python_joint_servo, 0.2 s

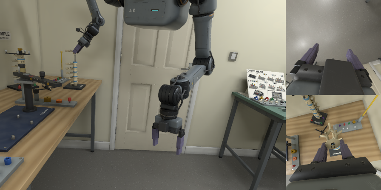R joints 0 118 -121 125 58 -24 -61, 10 -645 1106, 35 -48 -80, -81 -59 0, 43. L joints -26 7 0 106 -1 -80 1, 272 302 841, 0 11 -99, -5 -99 -11, 94. Torso joints 616. Base. Camera 821 511 1213, -81 -51 -29, -56 82 11
right.servo_j([0.007, 2.063, -2.111, 2.190, 1.017, -0.412, -1.072])
right.gripper.move(0.043)
left.servo_j([-0.451, 0.118, 0.007, 1.849, -0.021, -1.398, 0.015])
left.gripper.move(0.094)
torso.move(0.616)
base.move(0.000, 0.000, 0.000)

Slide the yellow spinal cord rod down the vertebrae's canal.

right.servo_j([0.015, 2.041, -2.116, 2.179, 1.024, -0.425, -1.078])
right.gripper.move(0.033)
